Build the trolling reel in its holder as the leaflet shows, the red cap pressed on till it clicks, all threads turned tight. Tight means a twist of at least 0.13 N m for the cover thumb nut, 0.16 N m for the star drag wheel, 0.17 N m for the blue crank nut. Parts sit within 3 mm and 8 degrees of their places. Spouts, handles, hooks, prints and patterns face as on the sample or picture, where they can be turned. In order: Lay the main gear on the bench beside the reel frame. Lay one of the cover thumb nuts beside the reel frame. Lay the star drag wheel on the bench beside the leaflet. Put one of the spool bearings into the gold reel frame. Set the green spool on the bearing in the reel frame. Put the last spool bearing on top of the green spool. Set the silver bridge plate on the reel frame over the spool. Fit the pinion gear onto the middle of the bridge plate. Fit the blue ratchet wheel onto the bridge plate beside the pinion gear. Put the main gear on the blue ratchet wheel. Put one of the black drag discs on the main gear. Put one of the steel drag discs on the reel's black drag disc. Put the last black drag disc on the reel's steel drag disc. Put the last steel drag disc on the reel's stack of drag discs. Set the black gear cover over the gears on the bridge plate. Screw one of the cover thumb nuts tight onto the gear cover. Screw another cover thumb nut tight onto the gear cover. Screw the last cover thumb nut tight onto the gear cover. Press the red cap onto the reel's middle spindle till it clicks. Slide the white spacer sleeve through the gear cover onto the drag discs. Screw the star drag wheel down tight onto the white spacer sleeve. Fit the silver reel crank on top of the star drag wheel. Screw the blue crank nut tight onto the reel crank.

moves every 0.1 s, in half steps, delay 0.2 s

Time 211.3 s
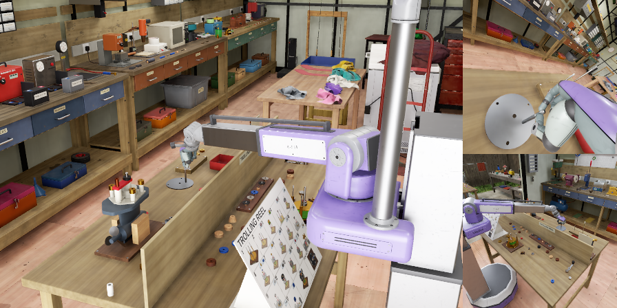C521 R451711749500600500469500595000t517538604i519555603m506533580r492530572l483530563e480656706

R501484498t501509494i502490493m500499496r500499496
R501472498m500499496r500499496l500501499
R503466499r500500496l500501499
R503470499i502490493m500500497l500501499
R502482501t502511493i502489492m500501498l500501499
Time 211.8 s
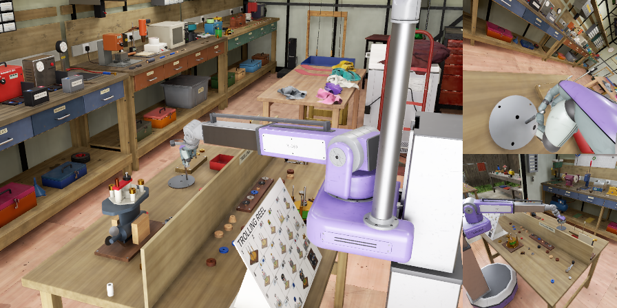C521 R451708749500600500469500595000t517538604i520555603m507532573r492528567l483530559e480654706

Rt503513492i503487491m500501498r500500497
Rt503514490i503486489
R501496498t503515490r500501498
R505492499
R520474498
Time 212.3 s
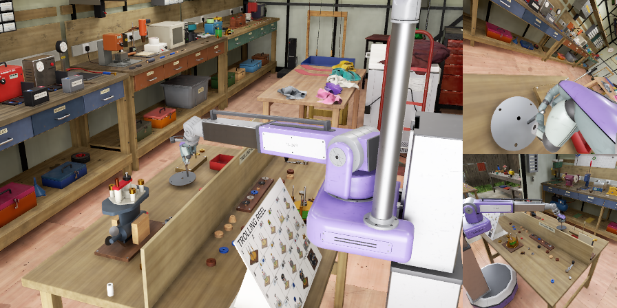C521 R451705749500600500469500595000t517538604i520554603m507532570r492528564l483531557e480651706

R540450499
R559426496
R571410491
R574400489
R574398486
